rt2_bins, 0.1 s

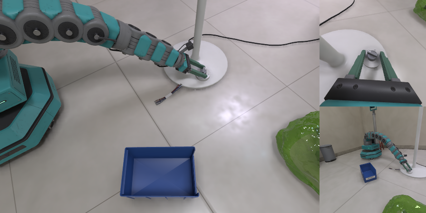R 298 863 52, 36 71 -61, 89 -45 -1, 44. Camera 705 448 716, -46 19 -86, 51 86 -8

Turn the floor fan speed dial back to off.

0 125 129 128 128 128 128 116
